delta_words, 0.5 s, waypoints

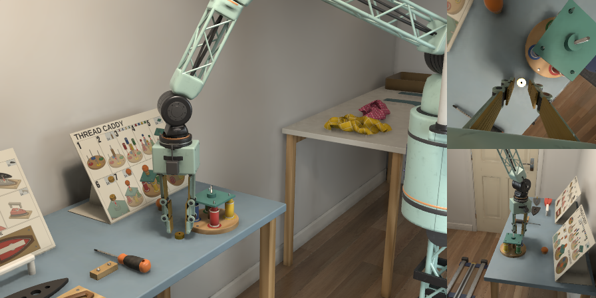R -133 669 1465, 1 100 0, 99 -1 -13, 41. Base. Camera 713, 0 29 96, 100 1 0

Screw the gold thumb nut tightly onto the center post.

R down 18 tipaway 0 B500500500
